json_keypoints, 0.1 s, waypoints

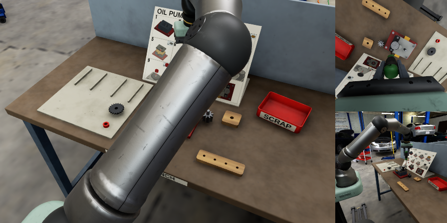R 635 27 253, 0 0 -100, -53 85 0, 33. Camera -47 -217 741, 64 31 -70, 43 -90 -1
{"arm": {"points": [635.3, 26.7, 373.1, 649.2, 4.4, 253.1, 621.4, 49.1, 253.1]}}

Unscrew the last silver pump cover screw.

{"arm": {"points": [634.5, 28.1, 373.5, 637.2, 18.4, 253.5, 631.7, 37.6, 253.5]}}
